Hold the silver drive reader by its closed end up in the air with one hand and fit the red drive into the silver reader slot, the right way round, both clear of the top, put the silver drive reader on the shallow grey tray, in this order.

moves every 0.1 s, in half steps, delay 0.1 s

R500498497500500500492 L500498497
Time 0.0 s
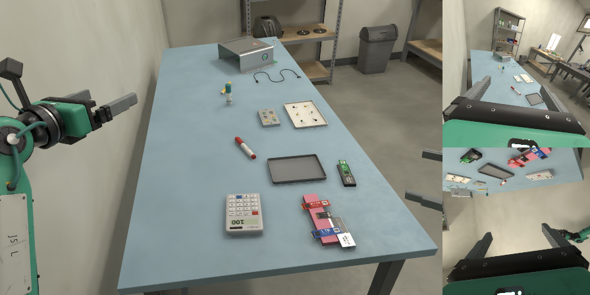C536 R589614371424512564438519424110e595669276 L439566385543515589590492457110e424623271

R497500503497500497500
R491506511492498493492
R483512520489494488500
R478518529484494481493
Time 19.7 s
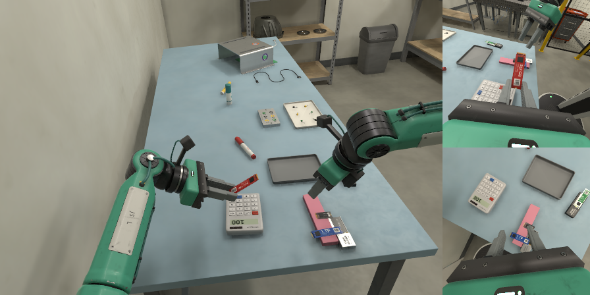C536 R550640385478592532582500557048e652572359 L495635383584554508510500400021e440617287

R545552454497538497500 L501520490498510536500
R543554450496538499500 L501518490498510536500
R540556450496538499500 L499518492498510536500
R532550454497534500500 L499514492499508531500
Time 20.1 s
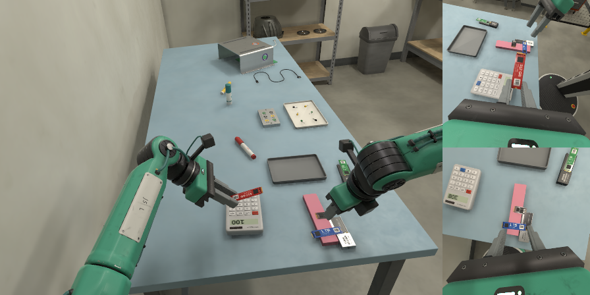C536 R559652375488593534595500532048e653572358 L495640381567574501503499400021e441611291

R524542460498530499500 L501512493501506527500
R516532469498522499500 L500508494501506520500
R510524477498516499500 L498506496501504514500
R505516485497510500500 L498502496501502508500
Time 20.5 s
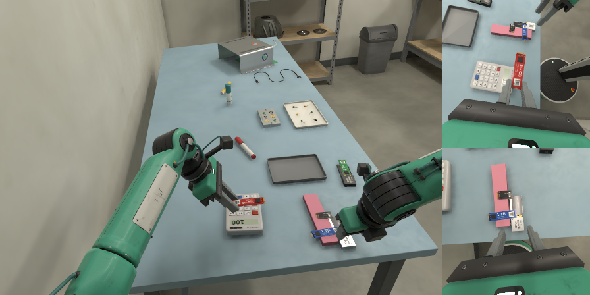C536 R564661368496594535599500513048e652576359 L495643380553585498498499400021e441607293

R502508489498506499500 L498500496500502506500
hold
R500498497500500500500
L501498496
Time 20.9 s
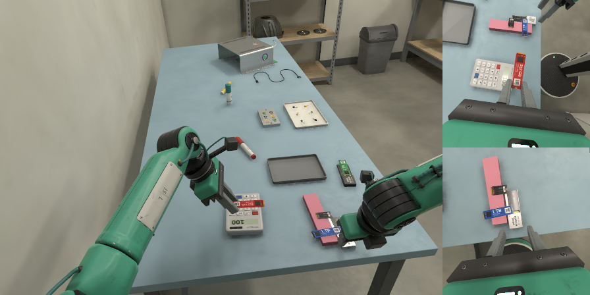C536 R565663367497594534600500509048e651577360 L495643380550587498497499400021e442606293

R500498497
hold
hold
hold
R499508502500500500497
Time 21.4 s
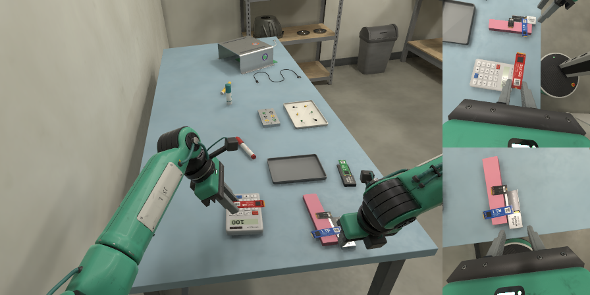C536 R565663367497594534600500509048e651577360 L495643380550587498497499400021e442606293

R499516504500502500497
R498524506
R498524506502502501500
R499524504
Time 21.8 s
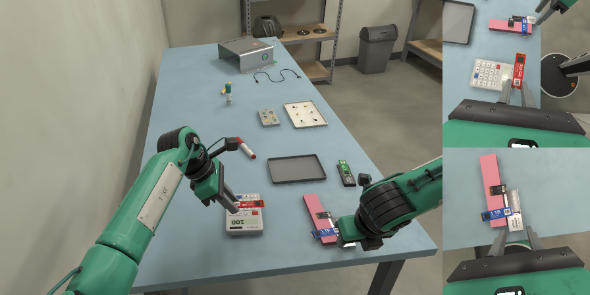C536 R564667368497594534600500508045e650579360 L495643380550587498497499400021e442606293

R500518500
R498512499
R498506499
hold
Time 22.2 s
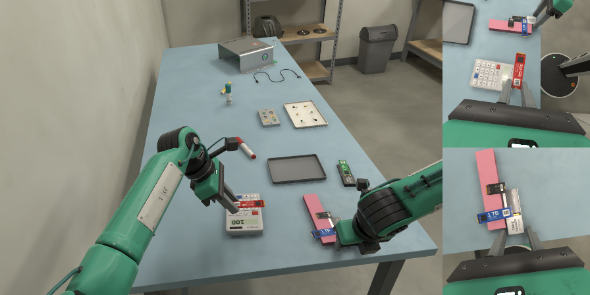C536 R564671369497594534600500508045e649582361 L495643380550587498497499400021e442606293

R501500498
R501498498500502500460
R500498497500502500460
R500498497500500500466
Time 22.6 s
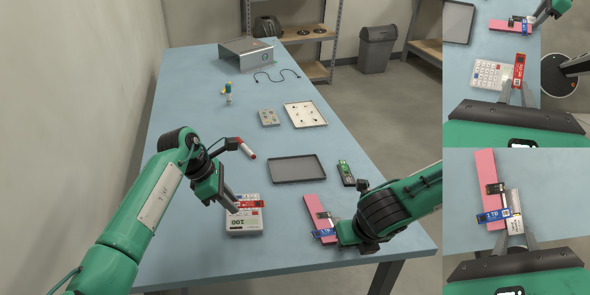C536 R564671369497594534600500507034e649582361 L495643380550587498497499400021e442606293

hold
hold
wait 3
R503498497
R507498498
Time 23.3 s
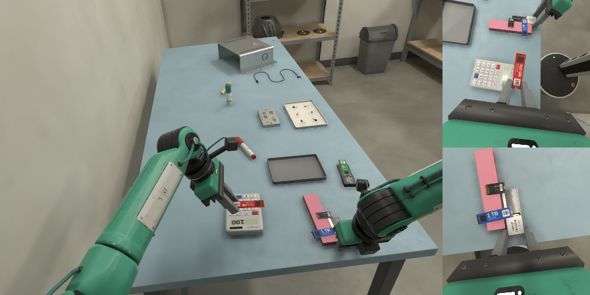C536 R565671369497594534600500507034e650582361 L495643380550587498497499400021e442606293

R515498497
R520498499
R521498497
R521498497
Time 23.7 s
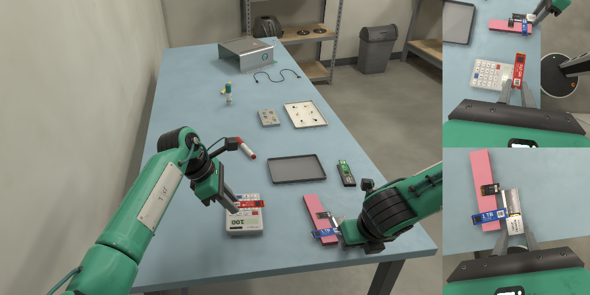C536 R568671369497594534600500507034e652577359 L495643380550587498497499400021e442606293

R515498497
R510498498500500500510
R504498498500500500509
hold
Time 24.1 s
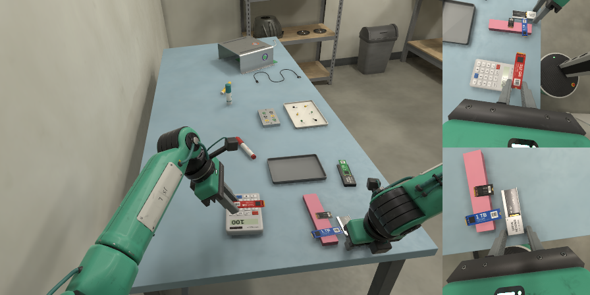C536 R571671369497594534600500507044e653575358 L495643380550587498497499400021e442606293

hold
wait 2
R499496502506500500500
R499496507511500499500
R498496509513500500500
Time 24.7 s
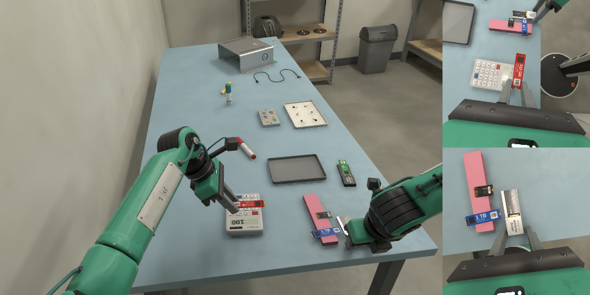C536 R571671370497593536600500507043e652575359 L495643380550587498497499400021e442606293

R498498509513500500500
R499498504510500501500
R500498503506500500500
hold
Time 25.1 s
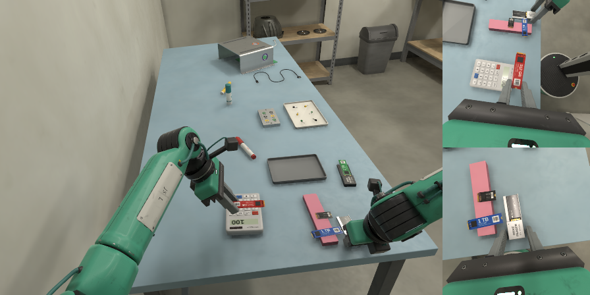C536 R570671372497590543600500507043e652577359 L495643380550587498497499400021e442606293

hold
R500498497500500500460
R500498497500500500460
R500498497500500500462
